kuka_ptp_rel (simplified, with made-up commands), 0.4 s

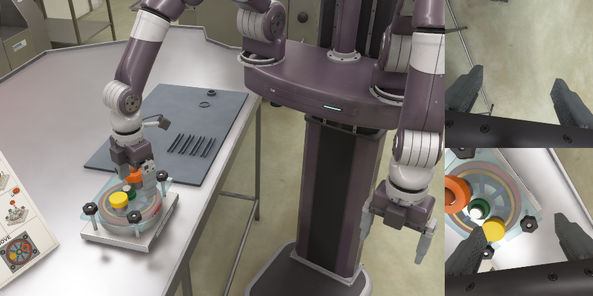R joints 7 39 31 73 0 37 1, 514 -243 983, 1 0 -100, 13 99 0, 94. L joints 21 26 27 108 0 19 -21, 377 312 993, 0 0 -100, 0 100 0, 94. Torso joints 831. Base. Camera 1035 423 1630, -65 -51 -56, -60 80 -3

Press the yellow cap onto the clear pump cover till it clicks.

R: PTP_REL {A1 -8.02, A2 -9.07, A3 1.20, A4 7.38, A5 0.11, A6 0.51, A7 -0.11}
